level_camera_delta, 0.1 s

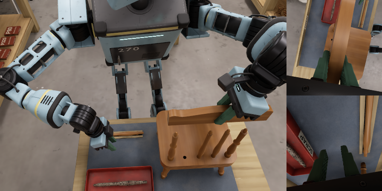R -131 826 388, 37 93 -2, -5 4 100, 27. L 186 478 302, -35 94 -2, -6 0 100, 20. Base. Camera 921, -1 79 61, 100 1 0

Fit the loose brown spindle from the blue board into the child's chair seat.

R498510552504500500500 L500500500500500500480 B500500500
